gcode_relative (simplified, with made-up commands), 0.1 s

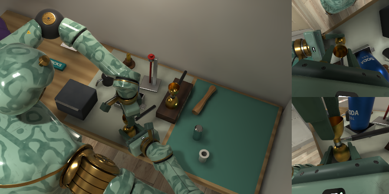R 401 -104 27, 29 89 -35, 95 -30 1, 46. L 400 -108 105, 0 -1 -100, 56 83 -1, 41. Base. Camera -157 -532 1188, 50 32 -81, 56 -83 2

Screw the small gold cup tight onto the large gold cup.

T1 G91 G1 X0.0 Y0.0 Z0.0 A0.0 B0.0 C0.0 S70.1
T2 G91 G1 X0.0 Y0.0 Z0.0 A0.0 B0.0 C0.0 S58.4
